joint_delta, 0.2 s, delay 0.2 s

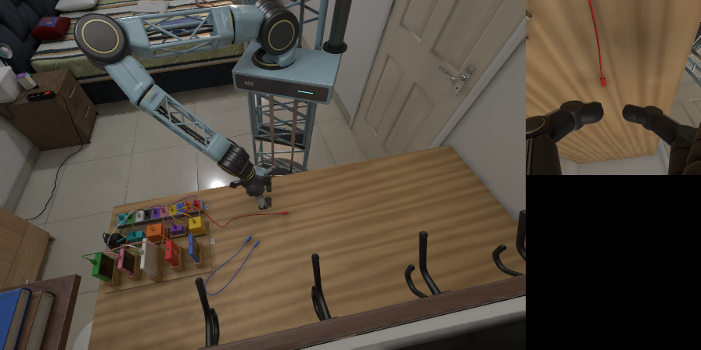R joints 50 78 44 133 86 -30 57, 400 80 131, -18 37 -91, -96 -26 9, 23, tips 0 -25 158, 30 125 157, 0 22 160, -30 124 158. Torso joints 727. Camera 904 253 1016, -54 -21 -81, -31 95 -4

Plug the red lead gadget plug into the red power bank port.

R481518492487480500512499t500501499i500500500m500500500r500501499
